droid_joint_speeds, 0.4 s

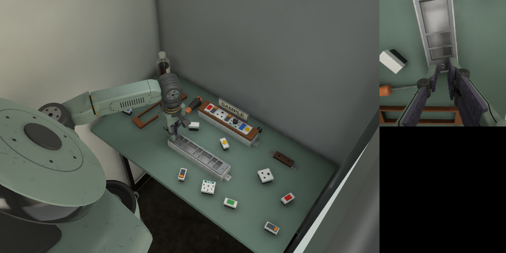R joints -82 95 88 114 85 90 65, 637 189 60, 0 0 -100, -99 12 0, 17. Torso joints 605. Base. Camera 94 -374 1130, 45 40 -80, 65 -76 -1

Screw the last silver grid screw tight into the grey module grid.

[-0.04, 0.09, 0.05, 0.05, -0.06, -0.11, -2.16, 0.86, 0.000, 0.000, 0.000, 0.000]
